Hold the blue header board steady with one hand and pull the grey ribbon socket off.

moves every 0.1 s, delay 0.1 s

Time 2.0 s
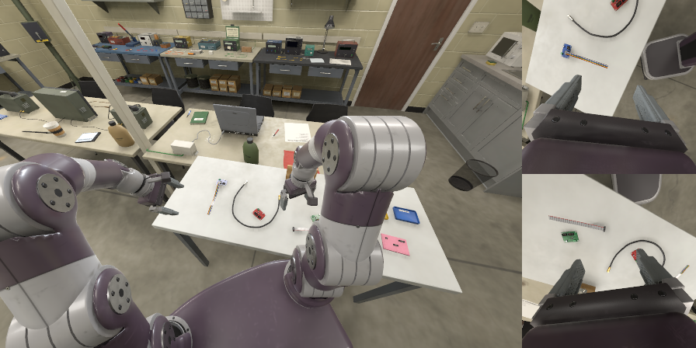C548 R531642341500600500408500461094e532536292 L422637342535590526502527404094e426544278

hold
hold
hold
hold
hold
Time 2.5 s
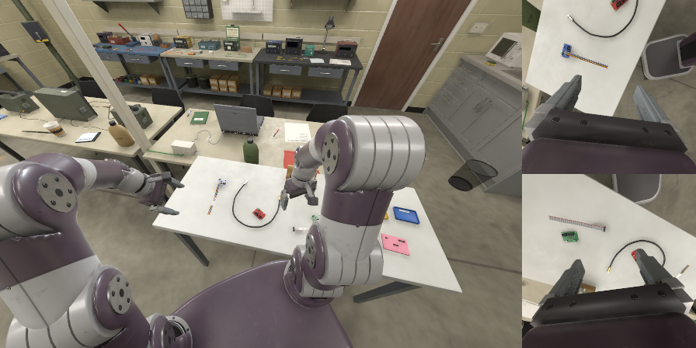C548 R531642341500600500408500461094e532536292 L422637342535590526502527404094e426544278

R497500501500502501500 L501501501500499499500
R494502504499505503493 L503503503500497499495
R490503508499508504500 L504505506501495498500
R487504510499511505492 L505506508501493497494
R483506513498514507500 L505508510501491496500
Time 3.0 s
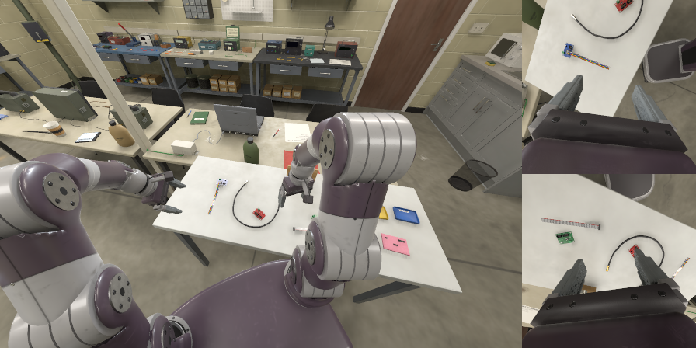C548 R527643345494600499404494472080e531537296 L424639345536589528509527404083e426545279

R480507516497516508493 L506510512502490496495
R479508517497518509500 L507511513502490495500
R478508517497518509493 L507511512501490495495
R478508518497517509500 L507510512501489495500
R478507518497517509493 L507510512502489495494
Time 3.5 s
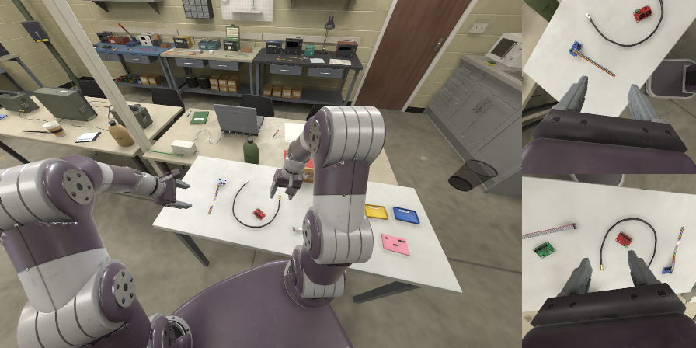C548 R516648354479598496402479504066e531541309 L427645352538585537529527408073e425549284

R478508518496518509500 L506511512502489495500
R478508518496518509492 L506511513502489496495
R478509518496517508500 L506510513502490496500
R478509518496517508493 L506511512501490495495
R478509518495518509500 L506511512501489495500
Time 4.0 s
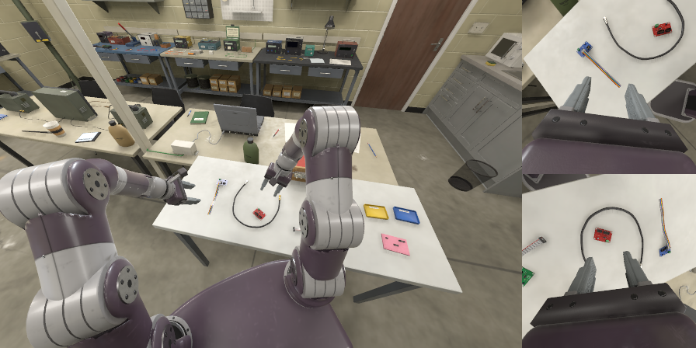C548 R504653364464593497413468537044e529547320 L430652359537581546549525417058e425554290

R479509518495518509493 L506510513502489495495
R479509518495517509500 L506511512502489495500
R479509519494517508493 L505511512502489496495
R479510519494517508500 L505511513502490496500
R480510518494517509493 L505511513502490495494
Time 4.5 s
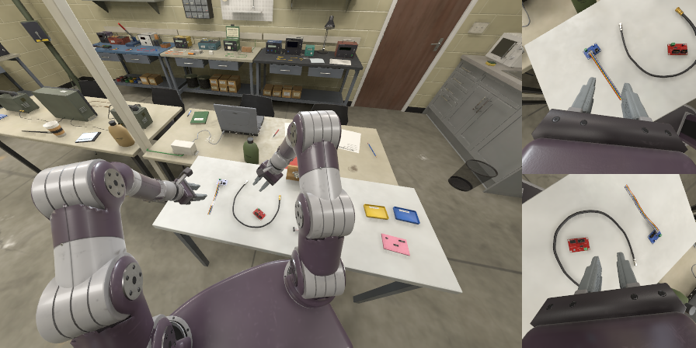C548 R493659374450587500434463566030e527556330 L434658367534576555567522429048e427559295

R481510518494517509500 L505511512502489495500
R481510518494517508493 L505511511502489495495
R482511518493517508500 L505511512502489496500
R482511518493517509493 L505512512502489496495
R482511518493517509500 L505512512502490495500
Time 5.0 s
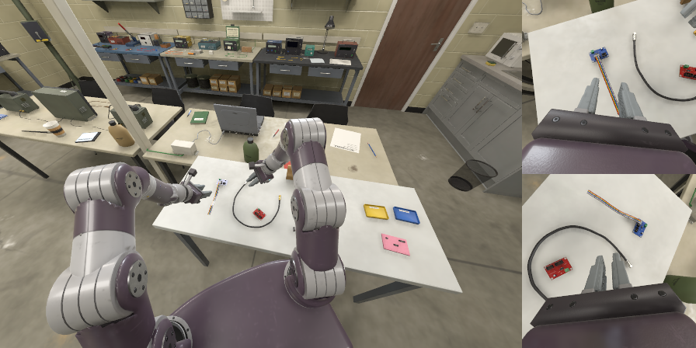C548 R483665384438579505464466587008e524565338 L436665374528572563581517444032e429566300

R483512517493517509492 L504512512502490495495
R484512516493516508500 L503512511501489495500
R485512516493516508500 L503512511501489496500
R485512516492516509500 L503512511502489496500
R486513516492516509500 L504512511502489496500
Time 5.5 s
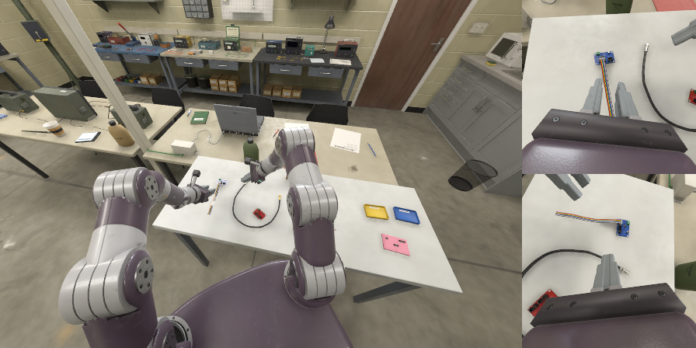C548 R474672393430570514495477597000e522576344 L438672380522569570592510461027e432574304

R487513516492516509500 L503512511502489495500
R488513515492516509500 L503513510502490495500
R490513512493515508500 L501512509502491496500
R491511510494513507500 L501510508501492497500
R493509508495511506500 L501508506501493497500
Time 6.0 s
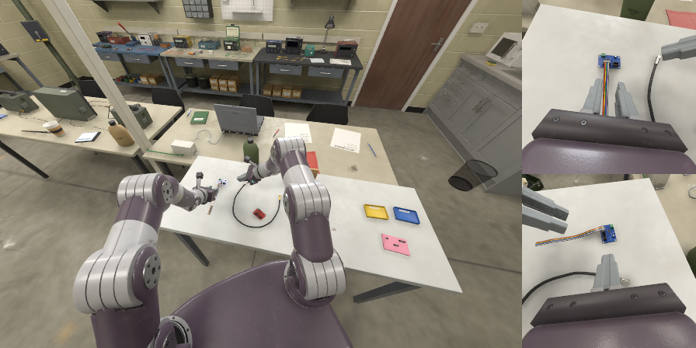C548 R468679401425562523524493597000e519587348 L439679386514565574598503478027e435582308

R495507507496509505500 L500507504501494498500
R496505505497506503500 L500505503501495498500
R497503503498504502500 L500503502
R499501501
R500500499500501501500 L500499499500499500500
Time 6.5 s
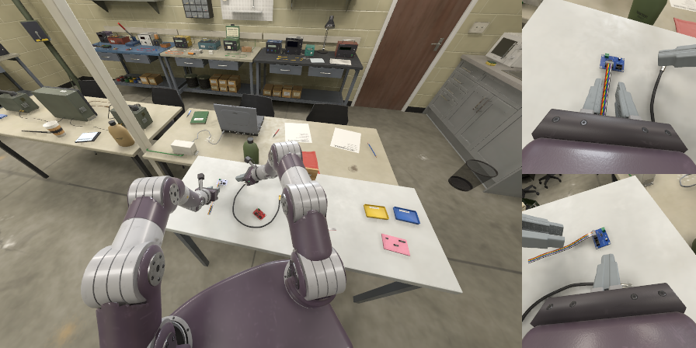C548 R466682404424559527534500594000e518591350 L439682388511564576599500485027e437586309

hold
hold
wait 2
R499498498
L499498498
R500498498
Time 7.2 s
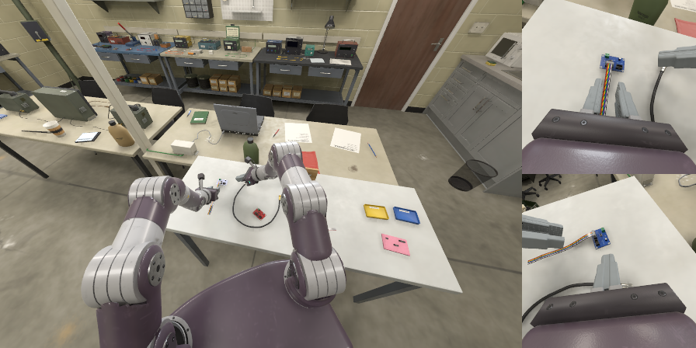C548 R466682404424559528534500594000e518591350 L440682388511565576599500486027e437585309

hold
hold
hold
R493499500501498500500 L500499501499500500500
R485499501501495499500 L501499504497500500500
R476500503502491499500 L502500508495500500500
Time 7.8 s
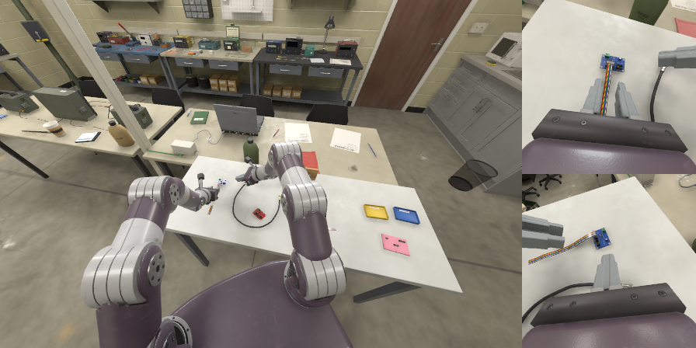C548 R464682404423559527532499595000e516592350 L439682389511566575599500486027e437585310

R470500504503488499500 L501501510493500501500
R468502504503488499500 L501502511493500501500
R468503504503489499500 L501501511493500501500
R472505504502491500500 L502501509493500501500
R477506503501495500500 L501501507494500501500
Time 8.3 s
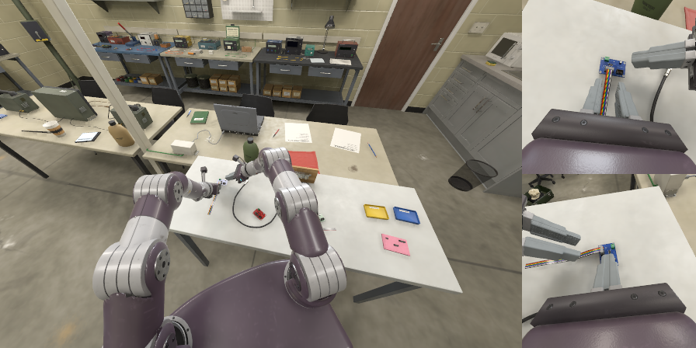C548 R448684407421559513512495599000e509603351 L440683395510574566599499486027e438586313

R483509502501498500500 L501502505496500501500
R489510501 L500503504497499501500
R494509500 L500503502498499501500
R498507500 L500502500498500501500
R500504499
